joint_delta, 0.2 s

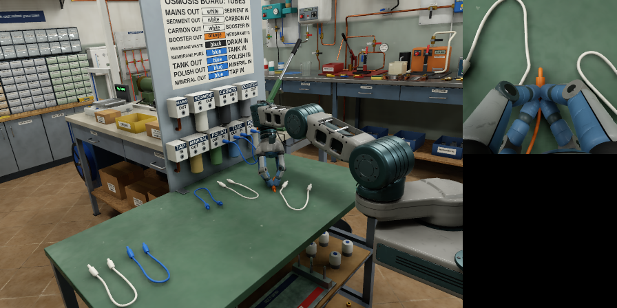R joints -48 60 69 34 49 112 -65, 569 55 22, -38 36 -85, 93 11 -36, 5, tips 0 -11 158, 12 0 158, 0 13 158, -13 0 158. Torso joints 578. Base. Camera -134 903 538, 69 -64 -34, -70 -71 -8

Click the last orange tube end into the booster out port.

R506496497504494499504497t500504500i495500500m500501500r498500500 B500500500
